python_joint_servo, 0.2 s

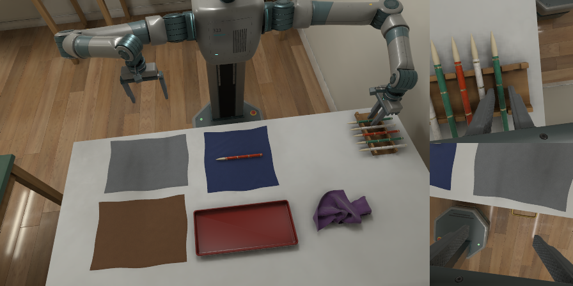R joints 120 77 -92 136 -66 103 -118, 363 -375 1073, 0 0 -100, 0 -100 0, 128. L joints 106 82 -112 98 91 -83 -75, 494 604 890, 0 0 -100, -100 0 0, 27. Torso joints 664. Base. Camera 1136 -133 1934, -51 1 -86, 11 99 -6
right.servo_j([2.088, 1.340, -1.607, 2.381, -1.144, 1.800, -2.053])
right.gripper.move(0.128)
left.servo_j([1.844, 1.430, -1.962, 1.702, 1.593, -1.442, -1.312])
left.gripper.move(0.027)
torso.move(0.664)
base.move(0.000, 0.000, 0.000)

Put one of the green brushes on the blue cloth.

left.servo_j([1.843, 1.430, -1.962, 1.700, 1.594, -1.442, -1.313])
left.gripper.move(0.008)
